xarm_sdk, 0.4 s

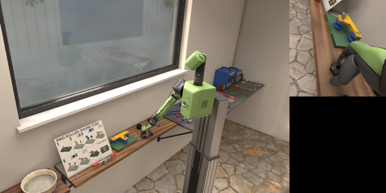R 206 -460 18, 0 0 -100, 97 -25 0, 35, tips 15 12 125, 15 81 126, 6 43 74, -10 40 66. Base. Camera 1047 1196 1243, -41 -82 -40, -90 42 5
arm.set_servo_cartesian([205.7, -459.6, 18.2, 179.9, -0.2, 75.7])
arm.set_gripper_position(311)
arm.move_thumb(14.9, 12.2, 124.7)
arm.move_index(15.2, 81.2, 125.6)
arm.move_middle(6.4, 43.4, 74.5)
arm.move_ring(-9.8, 40.3, 66.0)
base.move(0.0, 0.0, 0.0)

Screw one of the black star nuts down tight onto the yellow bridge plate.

arm.set_servo_cartesian([205.9, -459.4, 18.6, 180.0, -0.1, 75.9])
arm.set_gripper_position(61)
arm.move_thumb(15.9, 31.5, 121.9)
arm.move_index(16.6, 61.9, 122.7)
arm.move_middle(6.4, 43.4, 72.4)
arm.move_ring(-9.8, 40.3, 64.0)
